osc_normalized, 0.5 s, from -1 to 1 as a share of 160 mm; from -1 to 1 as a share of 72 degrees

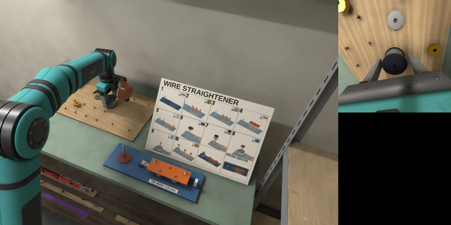R 836 -102 37, 0 0 -100, 93 -37 0, 71. Camera -41 -347 763, 74 -4 -67, 1 -100 7

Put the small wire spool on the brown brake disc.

[-0.002, 0.000, -0.040, 0.000, 0.000, 0.000, -0.29]
